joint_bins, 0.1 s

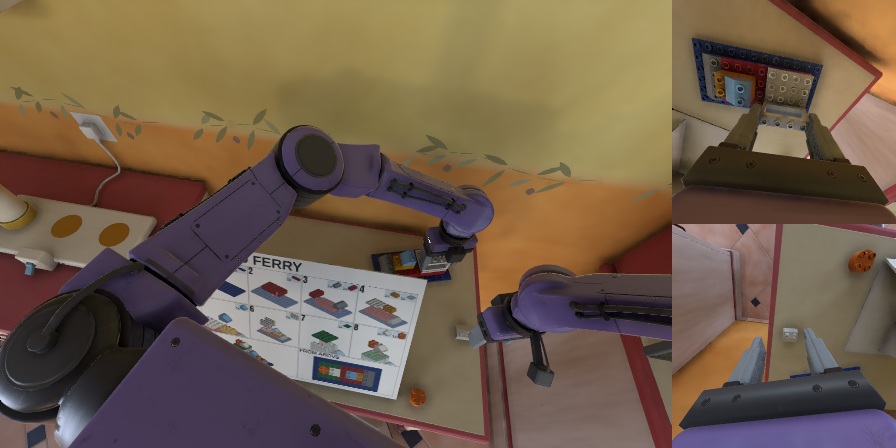R joints 127 20 26 121 -63 -40 47, 397 -161 113, 0 0 -100, -56 83 0, 55. L joints 91 -2 54 61 -51 -70 -68, 540 -24 70, 0 0 -100, 57 -82 0, 63. Torso joints 834. Base. Camera 113 33 739, 51 26 -82, 46 -89 0

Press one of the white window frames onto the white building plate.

128 128 128 128 128 128 128 148 127 127 128 127 128 128 127 140 128 128 128 128
